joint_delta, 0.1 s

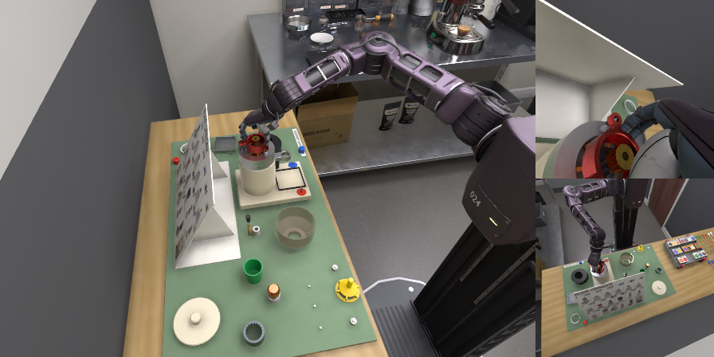R joints 114 63 -124 90 65 -63 70, 556 -407 1037, -1 -2 -100, 81 -58 0, 57, tips 13 5 104, 20 75 105, 5 76 105, -9 36 47, -18 35 43. Torso joints 701. Base. Camera 635 340 1665, -10 -68 -73, -99 17 -2

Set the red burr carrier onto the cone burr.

R493500499502493505508485t500519498i499491500m500489499r500500500l500500500
